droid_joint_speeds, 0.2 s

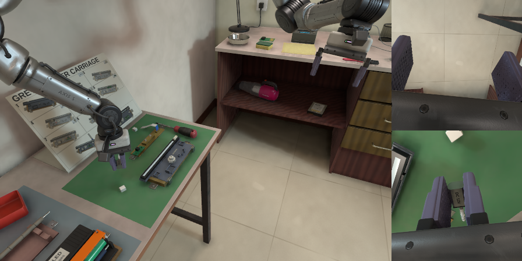R joints 39 57 -116 102 15 -44 -69, 220 -347 75, 11 -4 -99, -31 -95 1, 18. L joints 27 25 -25 95 50 -97 145, 524 195 322, 6 -33 -94, -91 -40 8, 94. Torso joints 658. Base. Camera 847 -447 621, -68 42 -60, 55 83 -4

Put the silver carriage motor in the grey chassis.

[-0.12, -0.42, 0.43, -0.02, 0.35, -0.61, 0.78, 1.00, 0.00, 0.00, 0.00, 0.00, 0.00, 0.00, 0.00, 0.00, 0.000, 0.000, 0.000, 0.00]
